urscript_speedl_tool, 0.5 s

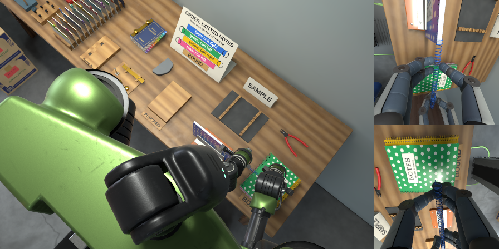R 293 1192 205, 0 100 0, -67 0 -74, 0, tips 0 -1 141, 12 0 145, -12 0 145. L 198 1168 284, 17 96 22, 65 -28 71, 8, tips 0 13 145, 12 -12 146, -12 -12 146. Base. Camera 1336, -1 94 35, 100 1 0

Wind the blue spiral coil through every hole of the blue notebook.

speedl(in_tool([0.001, -0.001, 0.000, 0.00, 0.00, 0.00]), a=5) # right
rq_move(255) # right
set_thumb([0.000, 0.002, 0.000]) # right
set_index([0.000, -0.002, -0.001]) # right
set_middle([0.000, -0.002, -0.001]) # right
speedl(in_tool([-0.001, 0.009, 0.002, 1.32, -0.02, 0.02]), a=5) # left
rq_move(255) # left
set_thumb([0.000, -0.002, -0.001]) # left
set_index([0.000, 0.000, 0.000]) # left
set_middle([0.000, 0.002, 0.000]) # left
set_base([0.000, 0.000, 0.000])
